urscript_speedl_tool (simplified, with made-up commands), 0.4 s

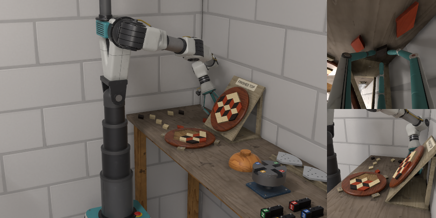R 302 774 2288, 35 86 -38, 92 -26 28, 43, tips 0 -28 199, 24 14 200, -24 14 200. Base. Camera 1596, 0 30 95, 100 0 0

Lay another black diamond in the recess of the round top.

speedl(in_tool([0.000, 0.000, 0.000, 0.00, 0.00, 0.00]), a=5)
rq_move(206)
set_thumb([0.000, 0.012, 0.000])
set_index([-0.011, -0.009, 0.000])
set_middle([0.011, -0.007, 0.000])
set_base([0.000, 0.000, 0.000])
